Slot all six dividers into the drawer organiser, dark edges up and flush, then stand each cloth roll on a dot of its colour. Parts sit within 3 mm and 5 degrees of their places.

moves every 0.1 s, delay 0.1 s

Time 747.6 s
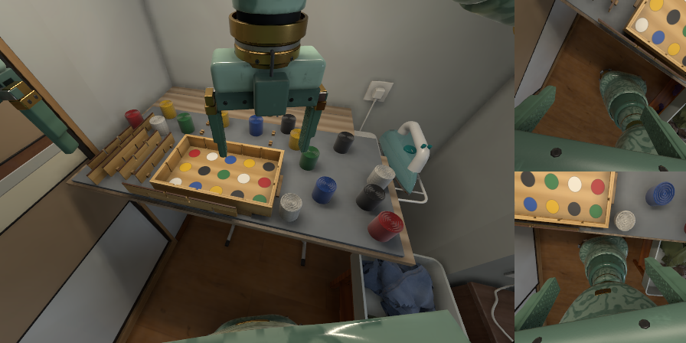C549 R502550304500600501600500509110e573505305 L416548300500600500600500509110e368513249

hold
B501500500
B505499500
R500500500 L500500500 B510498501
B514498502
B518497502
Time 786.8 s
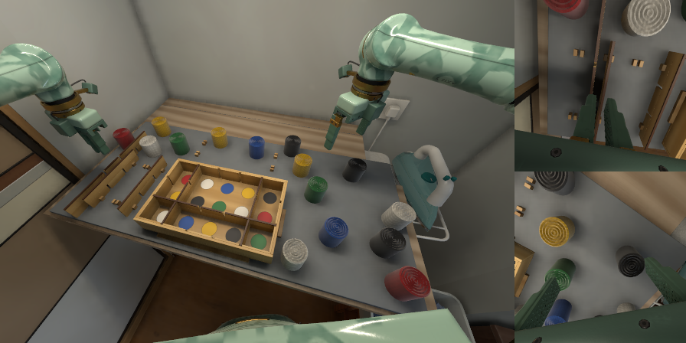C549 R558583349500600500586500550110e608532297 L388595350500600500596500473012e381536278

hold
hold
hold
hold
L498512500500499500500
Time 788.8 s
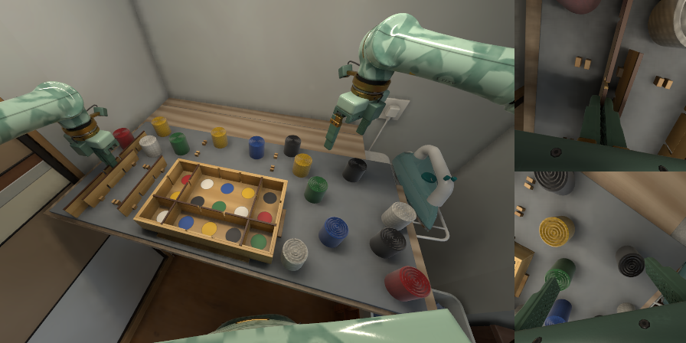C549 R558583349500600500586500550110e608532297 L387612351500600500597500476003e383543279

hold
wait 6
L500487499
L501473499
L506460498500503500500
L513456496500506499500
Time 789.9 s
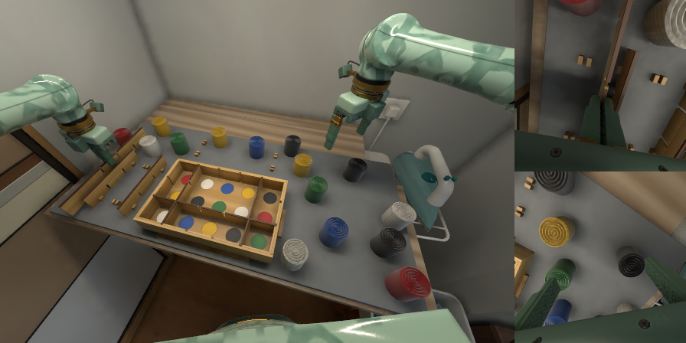C549 R558583349500600500586500550110e608532296 L387605350500600500597500475003e382539278

L523469493500512500500
L532487490499517500500
L537497489499519500500
L539500489499519499500e501495500
L538500489500519499500e502496502
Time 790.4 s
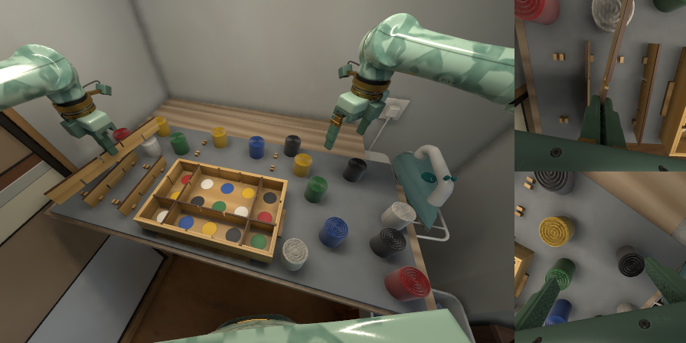C549 R558583349500600500586500550110e608532296 L402594346499600500587501450003e380534277

L538499489500519499500
L538500488499519500500
L538500489499519500500
L537499489500519500500
L537499489500519499500
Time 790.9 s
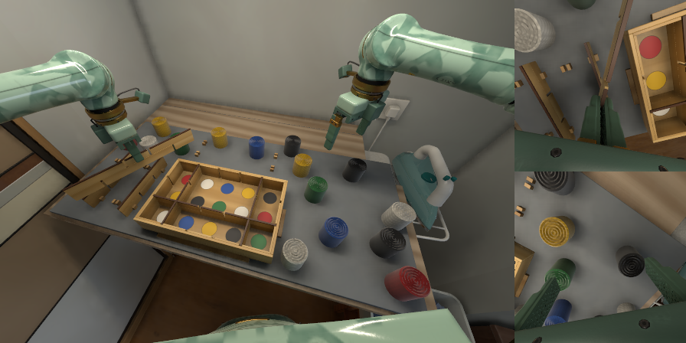C549 R558584349500600500586500550110e608532297 L422594340499600500563500423003e383534280

L537500489500519499500
L537500489500519500500
L538499489500519500500
L538499489499519500500
L537500489499519500500
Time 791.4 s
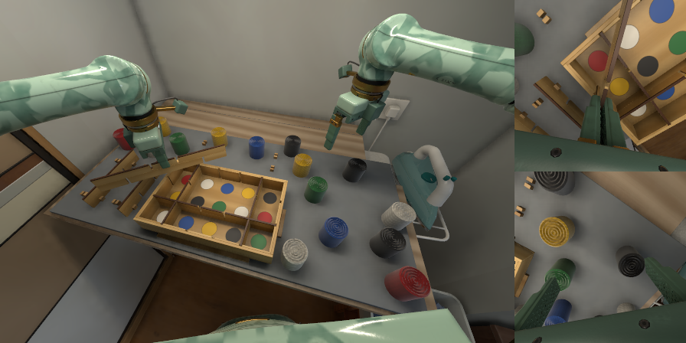C549 R558584349500600500586500550110e608532297 L443594334500600500532500405003e390535286

L537500489500519499500
L537499489500519499500
L537500488500519500500
L537501489500519500500
L536502489500518500500
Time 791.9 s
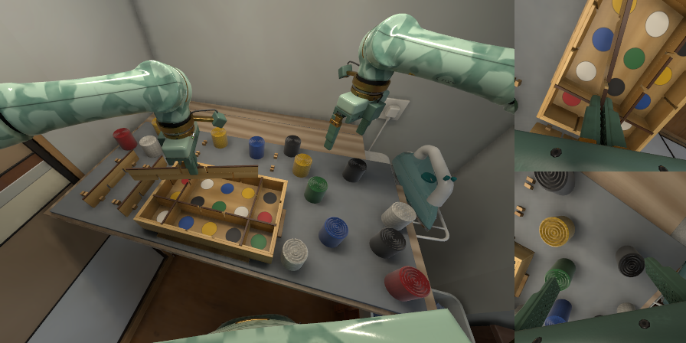C549 R558584349500600500586500550110e608532297 L463595328499600500496500400003e401536294

L531504490500515500500
L524505492500512499500
L513503496500507499500
hold
hold
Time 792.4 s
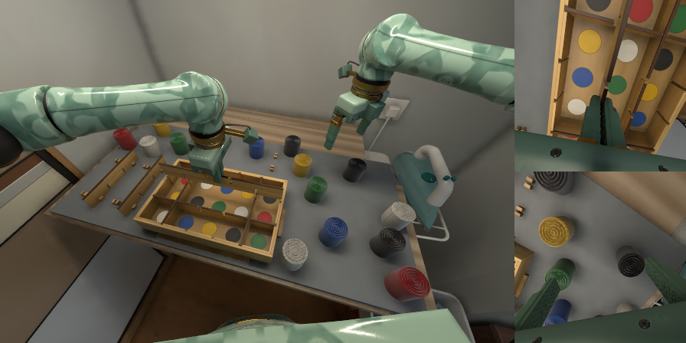C549 R558584349500600500586500550110e608532297 L476597325500600500474500403003e408538297

hold
L499503499
L499506499
L499507500
L499506500
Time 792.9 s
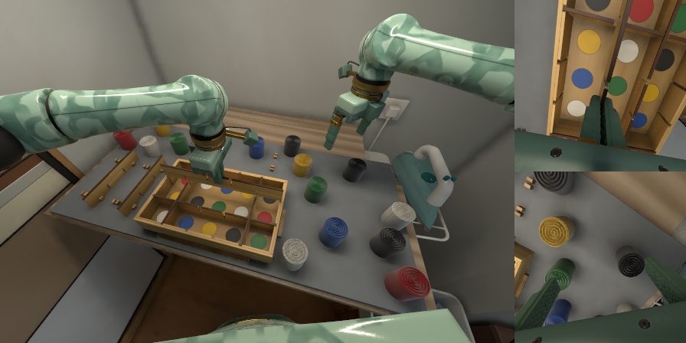C549 R558584349500600500586500550110e608532297 L475598324500600500474500403003e408540297

L499508500
L500512499
L500516499
L500519499
L500518499
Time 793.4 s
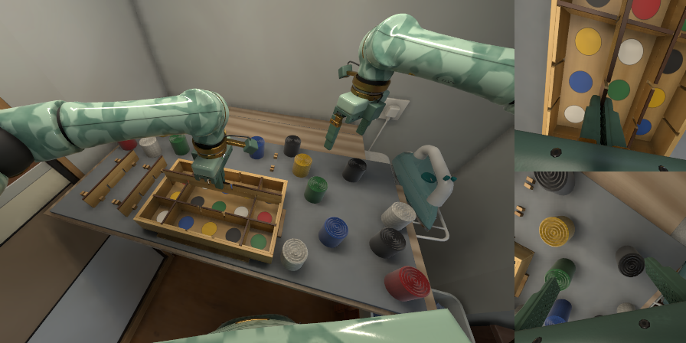C549 R558584349500600500586500550110e608532297 L475604325500600500474500403003e408543297

L500514499
L500509499
L500505500
hold
L500500499
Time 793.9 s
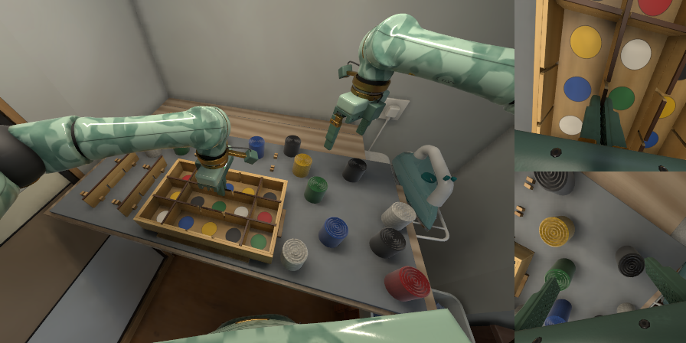C549 R558584349500600500586500550110e608532297 L475611325500600500474500403003e409548296

hold
hold
L499500499500500500515
hold
hold
L500500500
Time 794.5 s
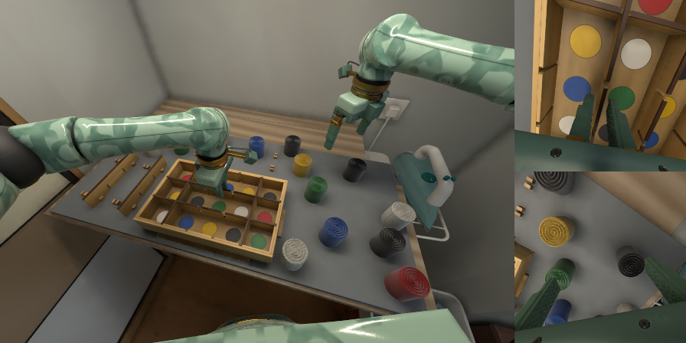C549 R558584349500600500586500550110e608532297 L475611325500600500474500403018e408548296

L501493500
L501481500
L495474500500496500500
L485475501500489500500
L478481503500483500500
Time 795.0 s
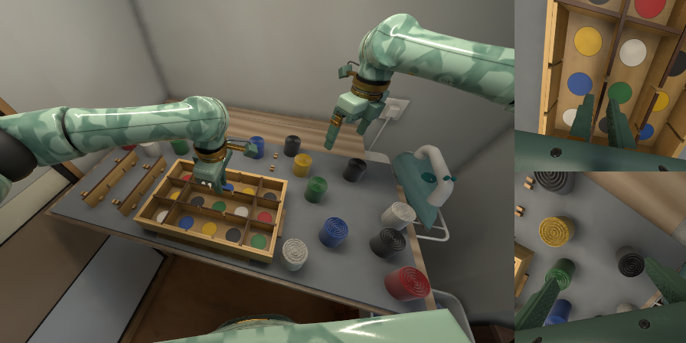C549 R558584349500600500586500550110e608532297 L473603325500600500479500402018e406541296

L475488503500481500500
L475493503500481500504
L476495503500481500500
L475496503500481500506
L475496504500481500500
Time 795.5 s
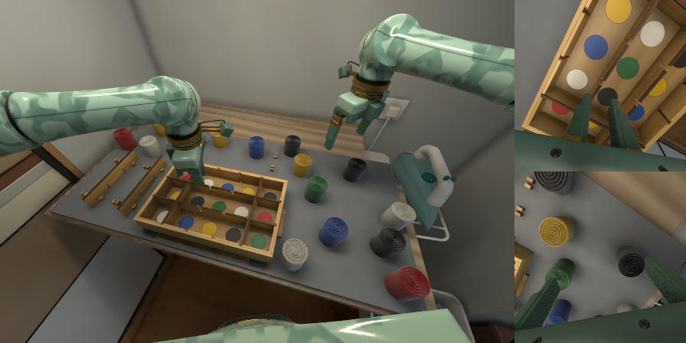C549 R558584349500600500586500550110e608532297 L460598327500600500514500401024e396536290

L475497504500481500500
L475498503500481501500
L475499503500481501504
L475499503500480500500
L475499503500480500500
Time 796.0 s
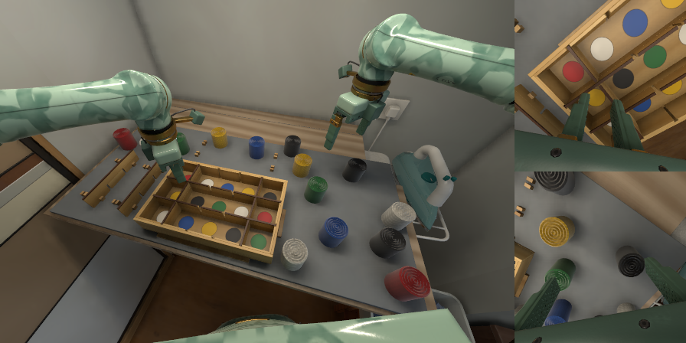C549 R558584349500600500586500550110e608532297 L447597329500600500549501413028e388534285

L475499503500481500500
L476499503500481500503
L475499504500481500500
L475500504500481500500
L475500503500481501500
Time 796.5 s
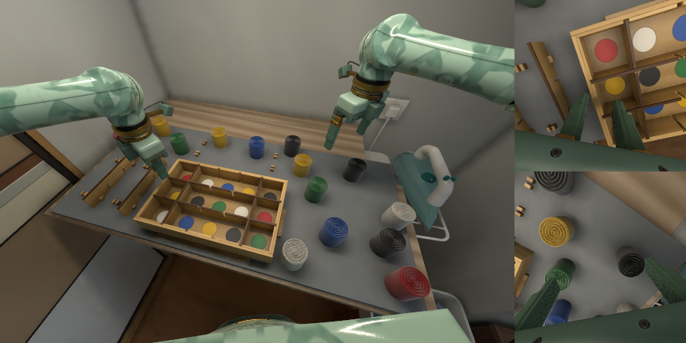C549 R558584349500600500586500550110e608532297 L433597331500600500577500436031e382533279

L475500503500481501500
L476499503500481500500
L477499503500482500500
L478500503500484500500
L484500502500488500500
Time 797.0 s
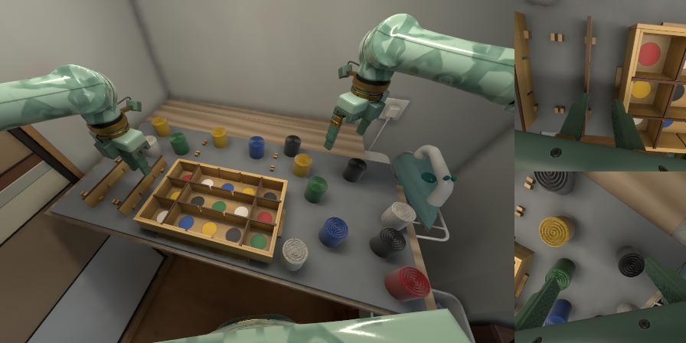C549 R558584349500600500586500550110e608532297 L420597333500600500594500467031e378533274

hold
hold
hold
hold
L499515501
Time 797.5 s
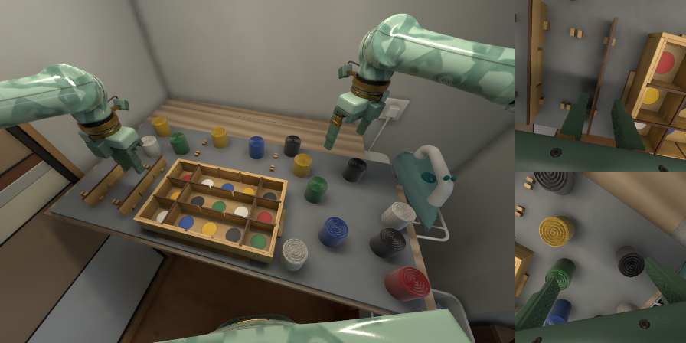C549 R558584349500600500586500550110e608532297 L417597334500600500597500474031e378532274

L499529503501500500487
L499533503
L500528501
L500521499500500500500
L500514499
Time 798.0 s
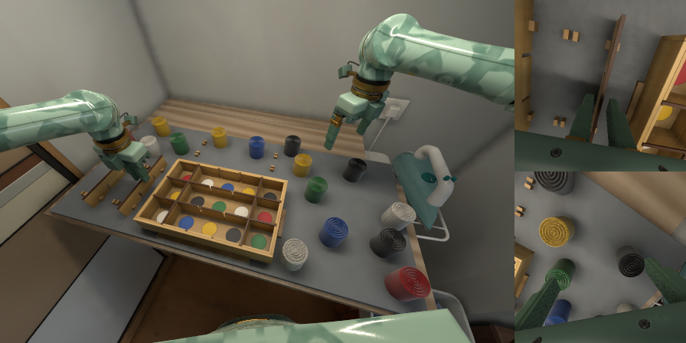C549 R558584349500600500586500550110e608532297 L417611335500600500597500474018e379540275

L500508499
L500504500
hold
hold
L500499499500500500482
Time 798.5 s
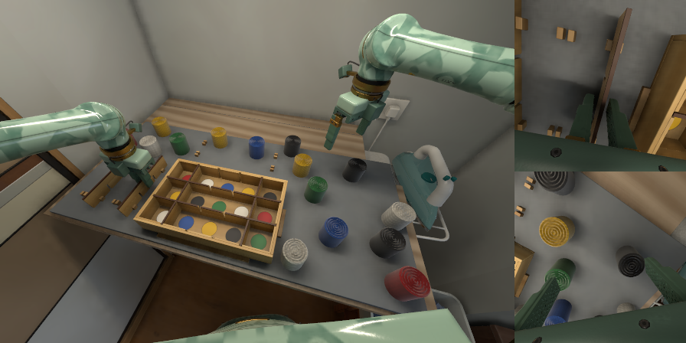C549 R558584349500600500586500550110e608532297 L417615335500600500597500474018e379541276

hold
hold
hold
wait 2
L500490499
L503478499
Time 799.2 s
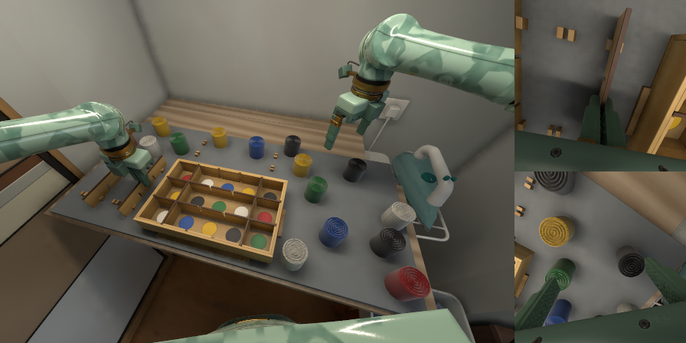C549 R558584349500600500586500550110e608532297 L417614335500600500597500474003e379540275

L513469496
L525466492
L537474489
L545485486500500500500
L549493485
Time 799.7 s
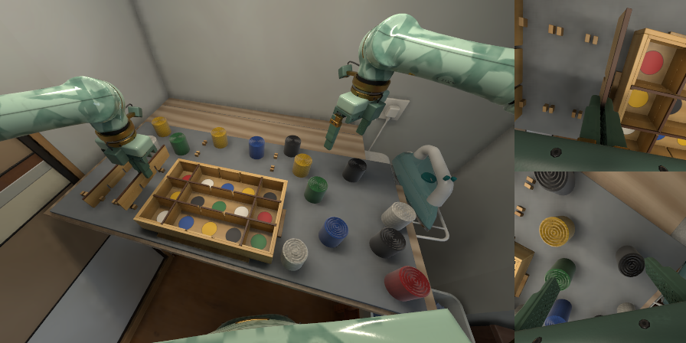C549 R558584349500600500586500550110e608532297 L429600331500600500597500474003e382533279

L549497485
L549500484
L549500484
L549499485
L549499485
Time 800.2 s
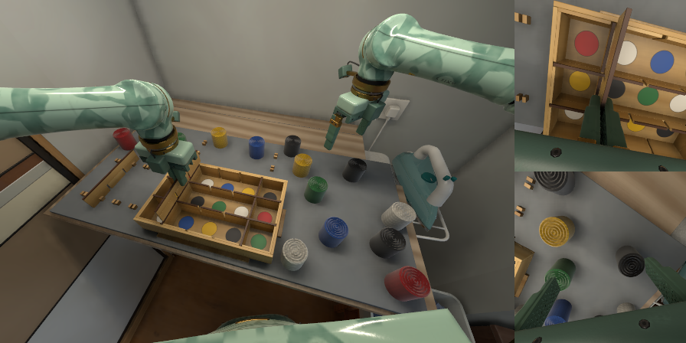C549 R558584349500600500586500550110e608532297 L456599323499600500597501474003e395529289

L549499484
L547499485
L538500488
L527500491
L514499495
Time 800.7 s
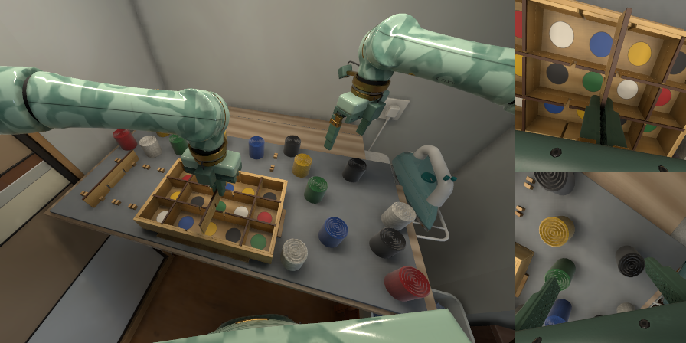C549 R558584349500600500586500550110e607532297 L479599315499600500597501474003e412527298

hold
hold
hold
L498501500
L497503500500500499500
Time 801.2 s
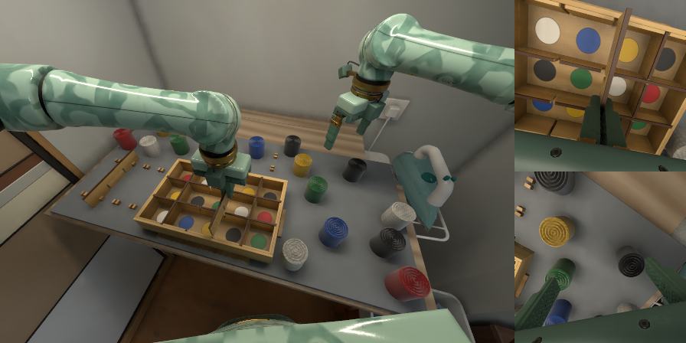C549 R558584349500600500586500550110e608532297 L481599315500600500597500474003e413527298

L497503500
L499503500
L500504500
L500505499
L500508499
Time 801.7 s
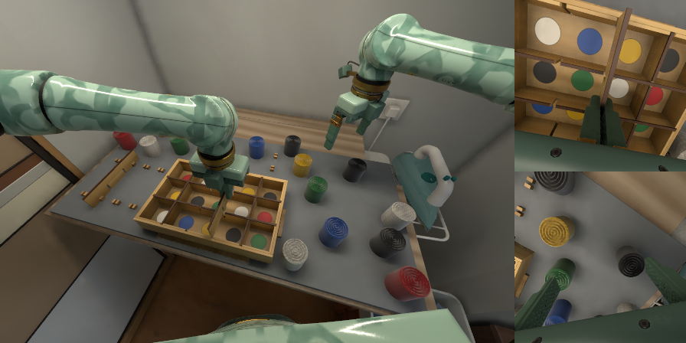C549 R558584349500600500586500550110e608532297 L480601315501600500597499474003e411529298

L500512500
L500516500
L499519499
L499518499
L499514500
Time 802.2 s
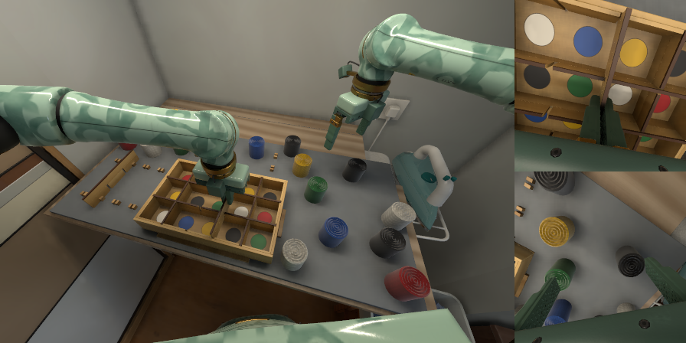C549 R558584349500600500586500550110e608532297 L480609315501600500597499474003e412535298

L499509500
L499506500
hold
hold
hold
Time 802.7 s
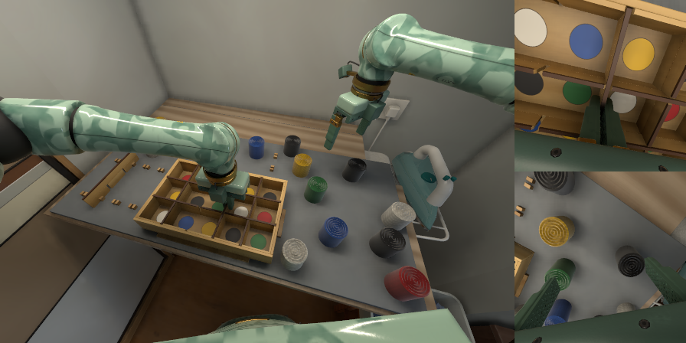C549 R558584349500600500586500550110e608532297 L480613315501600500597499474003e412537299

L499500500501500500515
hold
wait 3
L500500499
L501493499
L501482499
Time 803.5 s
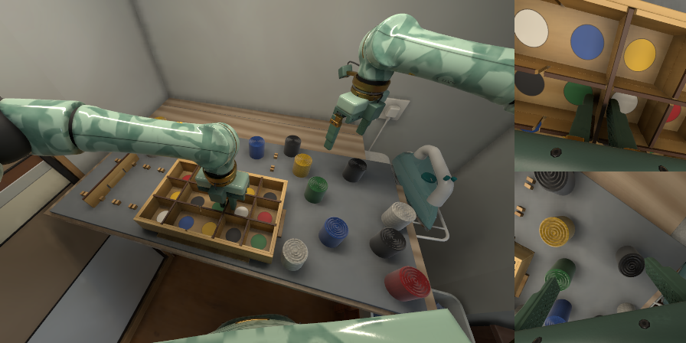C549 R558584349500600500586500550110e608532297 L480613315501600500597499474018e412536298

L493472502
L480466505
L467470509
L456480512
L451489514499500501504
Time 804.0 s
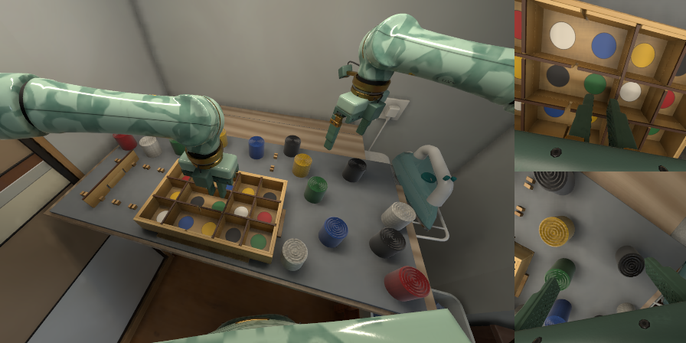C549 R558584349500600500586500550110e608532297 L470599318501600501597499474018e401528292

L449493515
L449496515500500501503
L448499514
L448500514500499500503
L448499515
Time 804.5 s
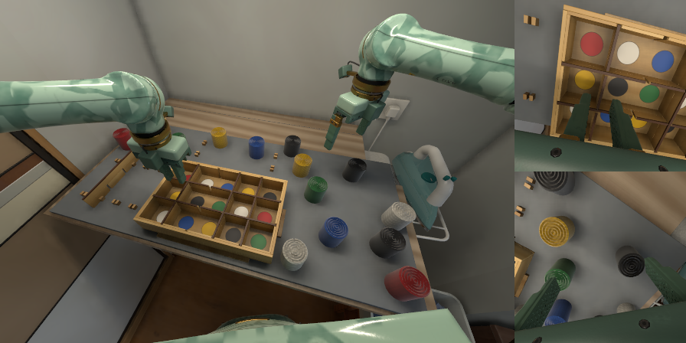C549 R558584349500600500586500550110e608532297 L442596326501600500597499474029e384530280

L448500515500500501500
L448500514
L449500514
L449500514
L449500515500500501503
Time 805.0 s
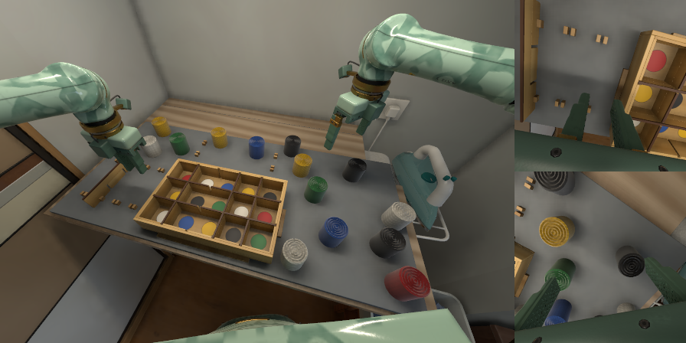C549 R558584349500600500586500550110e608532297 L414596335501600500597499474029e376533272

L449500515
L454501513
L465502510
L479502506
hold
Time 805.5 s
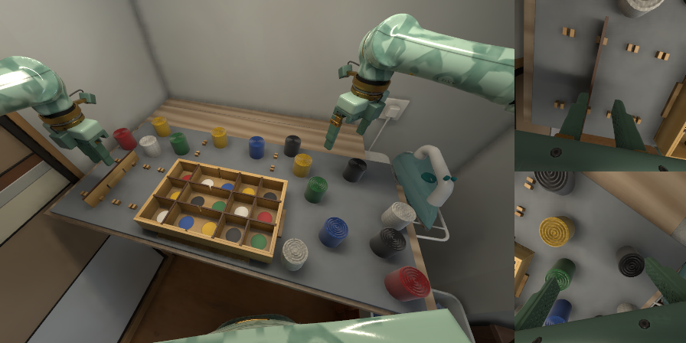C549 R558584349500600500586500550110e608532297 L391597341500600500597500474032e376535271

L499500500
hold
hold
L501514501
L501529502500500500487
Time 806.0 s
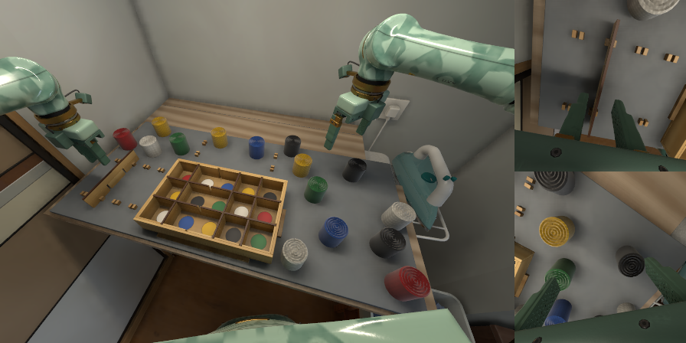C549 R558584349500600500586500550110e608532297 L390598342500600500597500474032e376537271

L501533501
L500528500
L500521499
L500514499
L500508500
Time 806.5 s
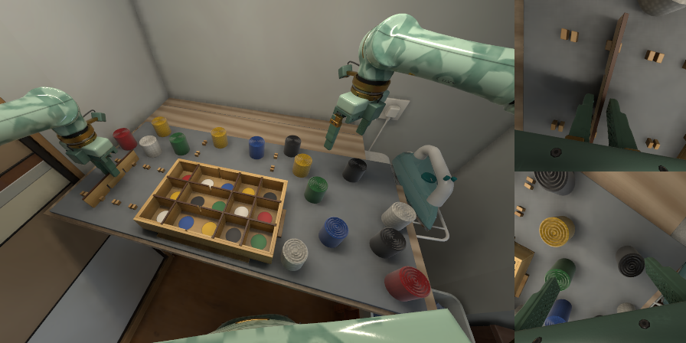C549 R558584349500600500586500550110e608532297 L390613342500600500597500474019e377543273

L500504500
hold
L500500499
L500500499501500500481
hold
